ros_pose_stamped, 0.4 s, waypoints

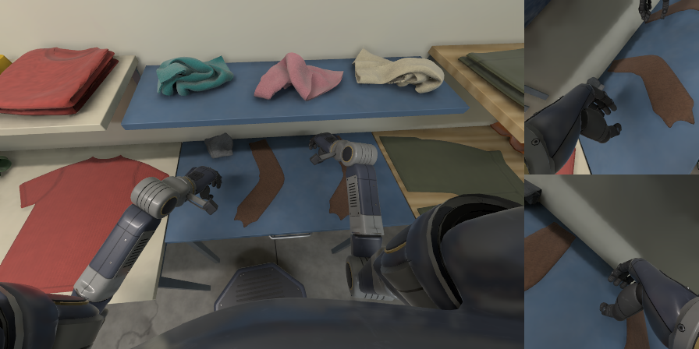R 520 -286 875, 20 1 -98, 98 7 20, 45, tips 15 17 125, 21 77 126, 4 77 125, -13 77 121, -28 79 109. L 410 100 902, 7 -5 -100, -86 50 -9, 26, tips 15 -27 124, 21 -67 126, 4 -67 125, -12 -68 122, -27 -70 109. Base. Head -10 58. Camera 101 -1 1463, 52 -10 -85, -17 -99 1
right_pose: {position: {x: 0.5197, y: -0.2859, z: 0.8746}, orientation: {x: 0.677, y: 0.729, z: 0.073, w: 0.072}}
right_gripper: {position: 0.0448}
right_thumb: {thumb_x: 0.0147, thumb_y: 0.0170, thumb_z: 0.1245}
right_index: {index_x: 0.0207, index_y: 0.0770, index_z: 0.1256}
right_middle: {middle_x: 0.0039, middle_y: 0.0766, middle_z: 0.1254}
right_ring: {ring_x: -0.0125, ring_y: 0.0771, ring_z: 0.1212}
right_little: {little_x: -0.0277, little_y: 0.0791, little_z: 0.1092}
left_pose: {position: {x: 0.4097, y: 0.1004, z: 0.9019}, orientation: {x: -0.496, y: 0.867, z: -0.040, w: 0.017}}
left_gripper: {position: 0.0256}
left_thumb: {thumb_x: 0.0147, thumb_y: -0.0268, thumb_z: 0.1243}
left_index: {index_x: 0.0211, index_y: -0.0674, index_z: 0.1255}
left_middle: {middle_x: 0.0040, middle_y: -0.0674, middle_z: 0.1249}
left_ring: {ring_x: -0.0121, ring_y: -0.0681, ring_z: 0.1218}
left_little: {little_x: -0.0274, little_y: -0.0698, little_z: 0.1090}
base: {forward: 0.0000, left: 0.0000, turn_left: 0.000}
head: {pan: -0.172, tilt: 1.014}

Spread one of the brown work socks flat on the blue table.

right_pose: {position: {x: 0.5194, y: -0.2936, z: 0.8723}, orientation: {x: 0.677, y: 0.728, z: 0.076, w: 0.069}}
right_thumb: {thumb_x: 0.0145, thumb_y: 0.0171, thumb_z: 0.1245}
right_index: {index_x: 0.0207, index_y: 0.0770, index_z: 0.1255}
right_middle: {middle_x: 0.0039, middle_y: 0.0770, middle_z: 0.1253}
right_ring: {ring_x: -0.0125, ring_y: 0.0772, ring_z: 0.1212}
right_little: {little_x: -0.0276, little_y: 0.0792, little_z: 0.1091}
left_pose: {position: {x: 0.4091, y: 0.0925, z: 0.9029}, orientation: {x: -0.502, y: 0.864, z: -0.037, w: 0.022}}
left_gripper: {position: 0.0253}
left_thumb: {thumb_x: 0.0148, thumb_y: -0.0271, thumb_z: 0.1243}
left_middle: {middle_x: 0.0040, middle_y: -0.0670, middle_z: 0.1249}
left_ring: {ring_x: -0.0121, ring_y: -0.0682, ring_z: 0.1218}
left_little: {little_x: -0.0273, little_y: -0.0703, little_z: 0.1089}
base: {forward: -0.0077, left: -0.0949, turn_left: 0.000}
